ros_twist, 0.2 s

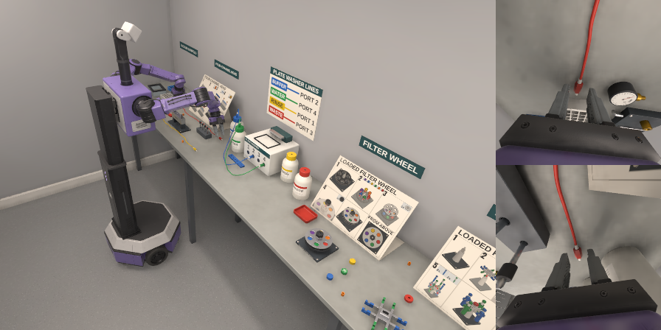R 553 -189 36, 0 -38 -93, 100 -1 1, 34. L 557 466 35, 0 38 -93, -100 1 0, 34. Base. Camera -483 -1840 1108, 51 65 -56, 81 -59 5

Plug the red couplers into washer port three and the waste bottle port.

right_twist: {linear: {x: 0.001, y: -0.002, z: -0.041}, angular: {x: 0.00, y: 0.00, z: 0.00}}
right_gripper: {position: 0.034}
left_twist: {linear: {x: -0.001, y: 0.000, z: -0.036}, angular: {x: 0.00, y: 0.00, z: 0.00}}
left_gripper: {position: 0.034}
cmd_vel: {linear: {x: 0.000, y: 0.000}, angular: {z: 0.00}}
